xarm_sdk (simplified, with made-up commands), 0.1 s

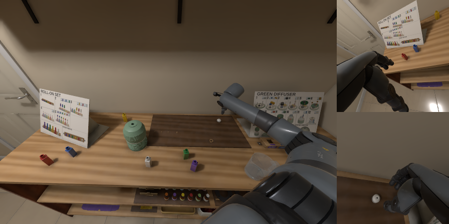R 513 -669 126, -1 1 -100, 52 -85 -1, 40, tips 17 18 124, 26 75 125, 6 75 125, -13 40 67. L 426 428 292, 0 1 -100, -100 0 0, 96, tips 17 13 122, 29 -106 123, 6 -107 125, -18 -107 121. Base. Head -27 38. Camera 126 -40 612, 70 -36 -62, -46 -89 0
right.set_servo_cartesian([513.3, -669.2, 126.3, -179.3, 0.2, 31.7])
right.set_gripper_position(358)
right.move_thumb(16.9, 18.0, 123.6)
right.move_index(26.1, 75.1, 124.5)
right.move_middle(5.6, 74.7, 124.8)
right.move_ring(-13.1, 40.4, 66.8)
left.set_servo_cartesian([426.2, 427.9, 291.7, 179.7, 0.5, -90.0])
left.set_gripper_position(850)
left.move_thumb(16.9, 12.7, 121.9)
left.move_index(29.1, -106.0, 123.5)
left.move_middle(5.6, -106.9, 124.6)
left.move_ring(-18.0, -107.0, 121.0)
base.move(0.0, 0.0, 0.0)
head.move(-27.3, 38.5)

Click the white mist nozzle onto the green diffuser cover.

right.set_servo_cartesian([512.5, -675.7, 86.2, -180.0, 0.4, 30.2])
right.set_gripper_position(359)
right.move_thumb(17.0, 18.5, 124.2)
right.move_index(25.9, 74.6, 125.2)
right.move_middle(5.6, 74.9, 124.8)
right.move_ring(-13.1, 40.4, 66.9)
left.set_servo_cartesian([426.3, 428.2, 291.6, 179.7, 0.5, -90.0])
